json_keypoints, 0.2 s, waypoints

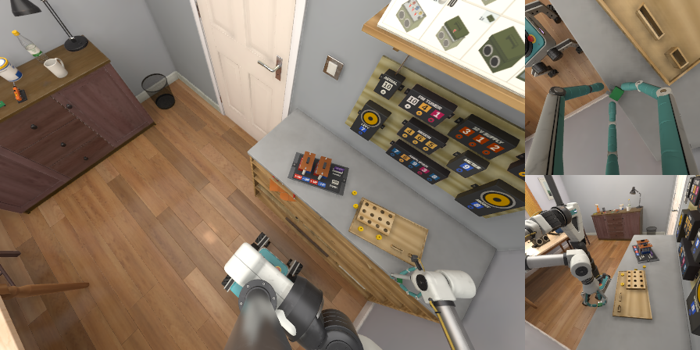R 388 -465 16, 0 0 -100, 41 -91 0, 39, tips 0 -26 200, 23 13 199, -23 13 199. Base. Camera 48 26 1043, 31 26 -91, 63 -77 -1
{"arm": {"points": [388.4, -464.7, 135.8, 376.1, -437.6, 15.9, 400.2, -491.8, 15.8], "thumb": [0.0, -26.1, 199.5], "index": [22.5, 13.0, 199.2], "middle": [-22.7, 12.9, 199.0]}, "base": [0.0, 0.0, 0.000]}

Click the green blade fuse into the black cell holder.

{"arm": {"points": [388.5, -464.5, 130.6, 376.5, -437.3, 10.6, 400.6, -491.5, 10.6], "thumb": [0.0, -25.9, 199.4], "index": [22.5, 13.1, 199.1], "middle": [-22.8, 13.0, 198.9]}, "base": [0.0, -0.1, 0.000]}
